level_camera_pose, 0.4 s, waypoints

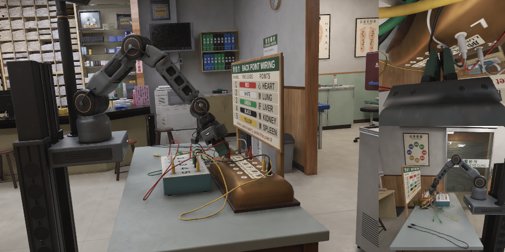R 114 278 1052, 44 87 -23, 47 0 88, 10. Base. Camera 390, -1 16 99, 100 6 0
R528570513544587477547500588010 B500500500

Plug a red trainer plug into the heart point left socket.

R529571513544587476547500588000
